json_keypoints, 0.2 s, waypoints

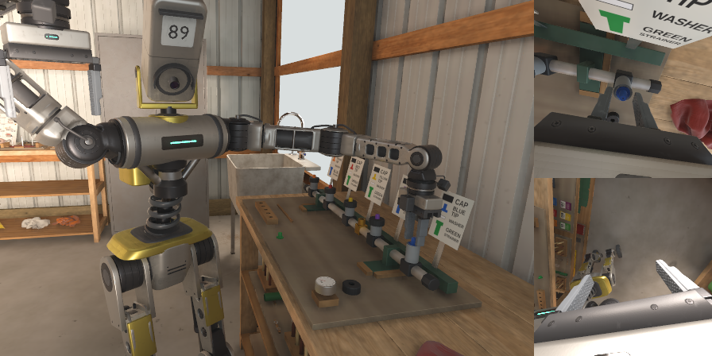R 255 -311 467, 0 0 -100, 0 -100 0, 110. L 557 400 147, 0 0 -100, 86 -51 0, 36. Base. Camera 909 -460 499, -71 67 -23, 68 73 2
{"right": {"points": [255.3, -311.4, 587.0, 255.1, -246.1, 467.2, 255.2, -376.1, 466.8]}, "left": {"points": [557.3, 399.6, 267.1, 581.5, 385.2, 147.1, 532.9, 414.0, 147.1]}, "base": [0.0, 0.0, 0.000]}

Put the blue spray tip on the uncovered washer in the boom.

{"right": {"points": [255.4, -311.3, 587.1, 255.2, -246.0, 467.2, 255.2, -376.0, 466.9]}, "left": {"points": [557.5, 399.8, 267.0, 591.2, 379.7, 147.0, 523.3, 419.9, 147.1]}}
